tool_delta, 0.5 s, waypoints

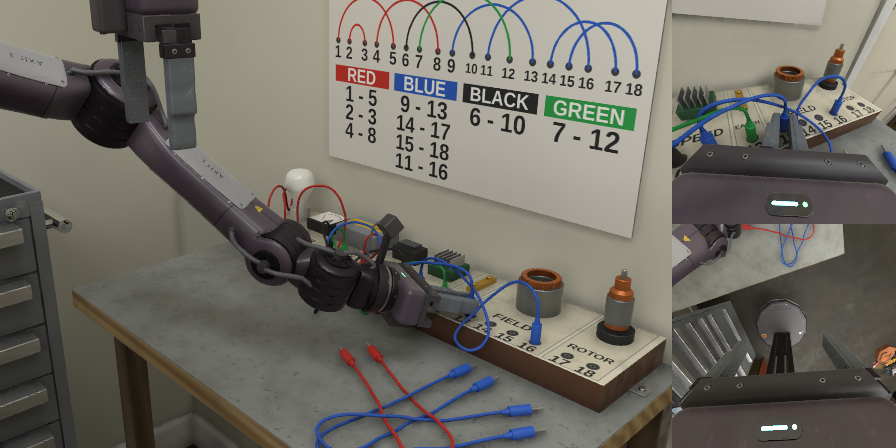R -156 134 633, 0 100 0, 52 0 -85, 110. L 182 452 923, 92 29 27, 28 0 -96, 12. Base. Camera 512, 0 34 94, 100 0 0

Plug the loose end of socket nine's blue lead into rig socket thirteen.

R500500499500500500500 L498500501500499500515 B500500500
